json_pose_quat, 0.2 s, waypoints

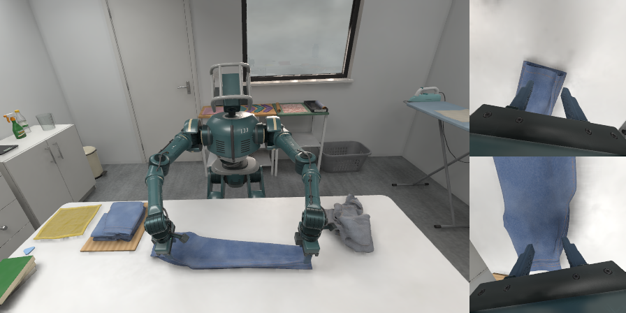R 567 -247 60, -33 1 -94, 94 0 -33, 55. L 603 268 65, -19 1 -98, 98 0 -19, 55. Base. Camera 1217 40 803, -89 -3 -46, -1 100 -4
{"right": {"position": [0.567, -0.247, 0.060], "rotation": [0.121, -0.698, -0.696, 0.115], "gripper": 0.055}, "left": {"position": [0.603, 0.268, 0.065], "rotation": [0.070, -0.705, -0.703, 0.065], "gripper": 0.055}, "base": [0.000, 0.000, 0.000]}

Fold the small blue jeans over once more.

{"right": {"position": [0.579, -0.247, 0.061], "rotation": [0.101, -0.701, -0.699, 0.097], "gripper": 0.058}, "left": {"position": [0.611, 0.268, 0.066], "rotation": [0.052, -0.706, -0.705, 0.050], "gripper": 0.058}}
